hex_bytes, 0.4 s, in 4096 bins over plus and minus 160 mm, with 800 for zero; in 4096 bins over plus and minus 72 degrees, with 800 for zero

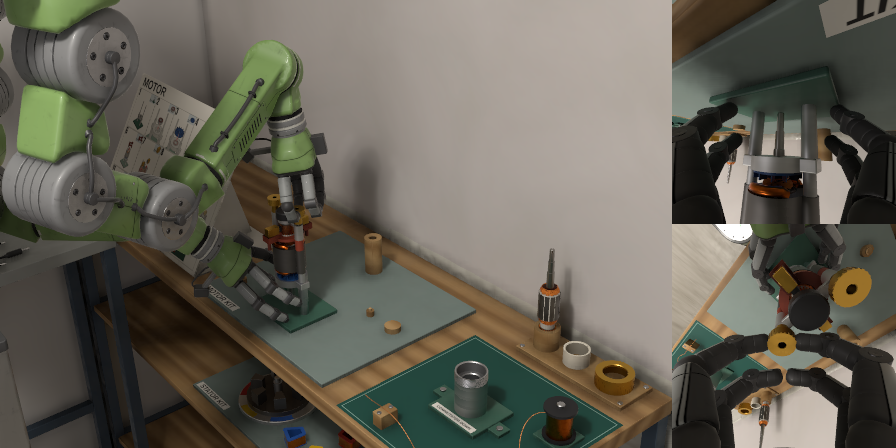R -77 722 1429, 16 99 -2, 9 0 100, 19, tips 18 -19 131, 18 16 131, -18 9 128, -18 -9 128. L -129 886 1458, 75 66 9, -14 2 99, 92, tips 18 54 147, 18 -54 146, -18 -54 147, -18 54 147. Base. Camera 927, -2 46 89, 100 5 0

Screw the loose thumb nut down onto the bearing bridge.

8407547FA8C6802CD4F808007E780D80083181780083081E8007D081E80080080080080080028F800800800800800800800800800800800800800800800
